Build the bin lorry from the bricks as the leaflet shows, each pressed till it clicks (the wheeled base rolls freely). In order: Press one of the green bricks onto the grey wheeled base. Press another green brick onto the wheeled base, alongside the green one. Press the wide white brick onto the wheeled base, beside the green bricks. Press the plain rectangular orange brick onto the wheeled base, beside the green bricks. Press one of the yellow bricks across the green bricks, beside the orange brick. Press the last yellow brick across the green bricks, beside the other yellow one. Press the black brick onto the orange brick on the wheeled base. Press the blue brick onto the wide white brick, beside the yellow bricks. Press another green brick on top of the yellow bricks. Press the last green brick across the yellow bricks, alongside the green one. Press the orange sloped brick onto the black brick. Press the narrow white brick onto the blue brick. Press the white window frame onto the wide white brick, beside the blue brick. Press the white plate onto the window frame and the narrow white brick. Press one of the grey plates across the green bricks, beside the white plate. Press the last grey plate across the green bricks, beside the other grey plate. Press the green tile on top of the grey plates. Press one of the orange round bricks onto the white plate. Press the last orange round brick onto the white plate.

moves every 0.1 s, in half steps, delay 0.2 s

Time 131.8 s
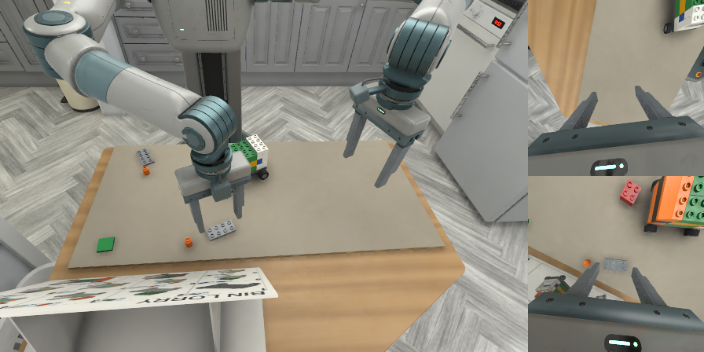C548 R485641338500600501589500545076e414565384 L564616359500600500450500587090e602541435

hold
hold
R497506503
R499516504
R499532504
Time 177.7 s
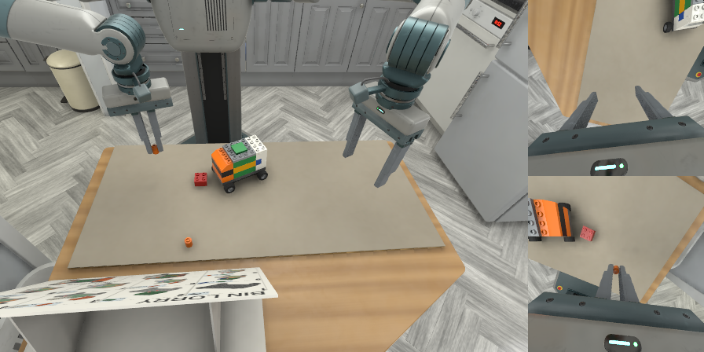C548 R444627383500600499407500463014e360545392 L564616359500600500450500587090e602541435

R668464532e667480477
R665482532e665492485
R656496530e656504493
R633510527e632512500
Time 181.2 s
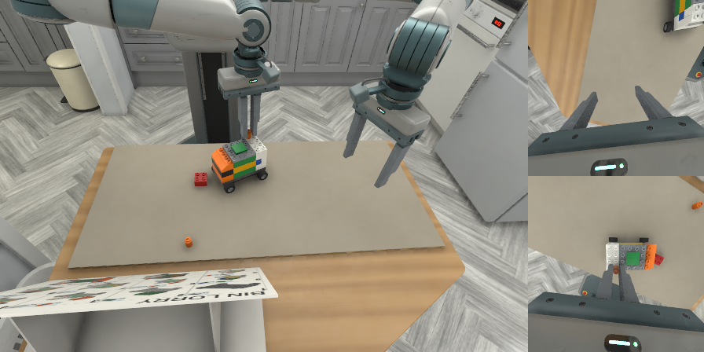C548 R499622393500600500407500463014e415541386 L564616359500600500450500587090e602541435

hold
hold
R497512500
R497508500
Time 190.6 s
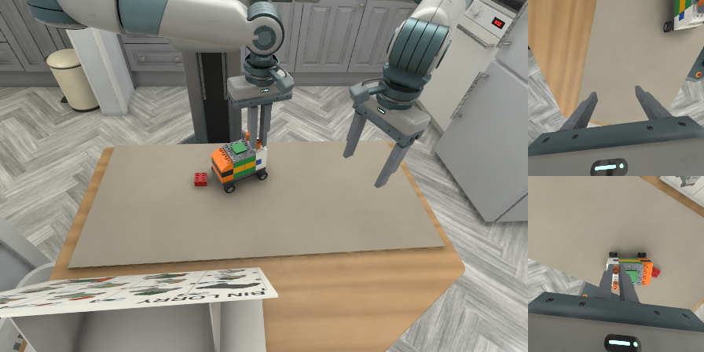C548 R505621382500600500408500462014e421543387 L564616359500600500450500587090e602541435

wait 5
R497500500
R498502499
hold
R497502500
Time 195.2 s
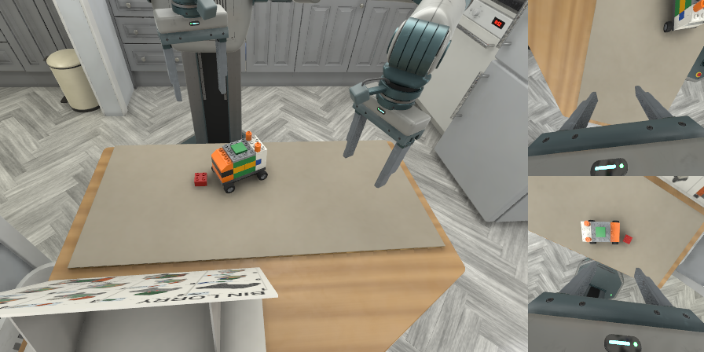C548 R472596395500600500408500462090e387526390 L564616359500600500450500587090e602541435

hold
hold
hold
hold
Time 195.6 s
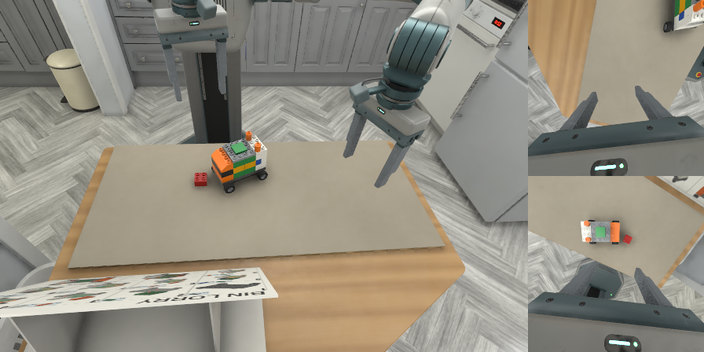C548 R472596395500600500408500462090e387526390 L564616359500600500450500587090e602541435

done
